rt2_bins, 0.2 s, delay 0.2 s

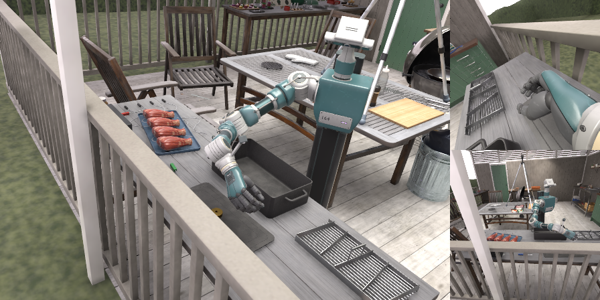R 677 -100 137, -21 78 -59, 97 24 -3, 24, tips 15 27 124, 21 66 125, 4 66 125, -12 67 122, -27 69 109. Base. Camera 1641 146 888, -80 -32 -50, -41 91 8

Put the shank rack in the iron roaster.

0 125 183 132 104 114 154 190 128 128 128 128 128 128 128 128 128 128 128 128 128 128 128 128 128 128
